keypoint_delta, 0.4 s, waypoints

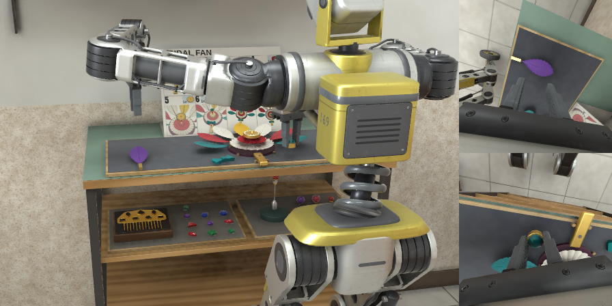R 180 503 1511, 0 100 0, -82 0 -57, 27. L -251 398 1469, 0 100 1, -32 -1 95, 40. Base. Camera 561, 0 34 94, 100 -1 0

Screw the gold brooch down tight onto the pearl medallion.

R428465545493500495506500504 L500500500 B500500500
